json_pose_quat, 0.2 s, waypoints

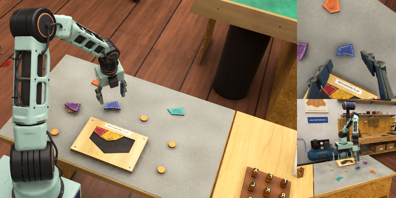R 557 -10 93, 21 0 -98, 68 -72 15, 80. Base. Camera -469 -412 1209, 68 17 -71, 34 -94 10
{"arm": {"position": [0.557, -0.010, 0.093], "rotation": [0.043, 0.921, 0.374, 0.099], "gripper": 0.080}, "base": [0.000, 0.000, 0.000]}

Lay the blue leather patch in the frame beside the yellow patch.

{"arm": {"position": [0.565, -0.007, 0.072], "rotation": [0.011, 0.935, 0.353, 0.019]}}
